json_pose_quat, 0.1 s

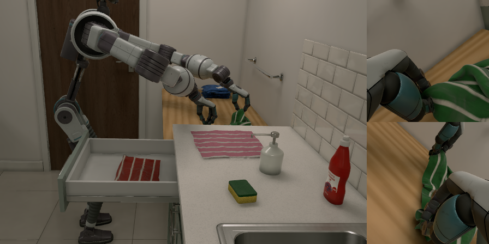R 643 -275 858, 6 1 -100, 99 11 6, 0, tips 23 50 150, 29 70 153, 6 71 153. L 888 -193 892, 9 -3 -100, -94 33 -9, 0, tips 22 -50 151, 30 -70 154, 6 -68 153. Base. Camera 31 -2035 1503, 25 91 -33, 97 -25 5
{"right": {"position": [0.643, -0.275, 0.858], "rotation": [0.022, 0.667, 0.745, 0.024], "gripper": 0.000, "thumb": [0.023, 0.050, 0.150], "index": [0.029, 0.070, 0.153], "middle": [0.006, 0.071, 0.153]}, "left": {"position": [0.888, -0.193, 0.892], "rotation": [0.025, -0.578, 0.815, -0.039], "gripper": 0.000, "thumb": [0.022, -0.050, 0.151], "index": [0.030, -0.070, 0.154], "middle": [0.006, -0.068, 0.153]}, "base": [0.000, 0.000, 0.000]}

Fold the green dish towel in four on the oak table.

{"right": {"position": [0.645, -0.273, 0.875], "rotation": [0.022, 0.663, 0.747, 0.034], "thumb": [0.023, 0.052, 0.149], "index": [0.029, 0.067, 0.152]}, "left": {"position": [0.883, -0.175, 0.906], "rotation": [0.028, -0.574, 0.817, -0.043], "thumb": [0.023, -0.056, 0.149], "index": [0.029, -0.065, 0.152], "middle": [0.006, -0.068, 0.152]}}
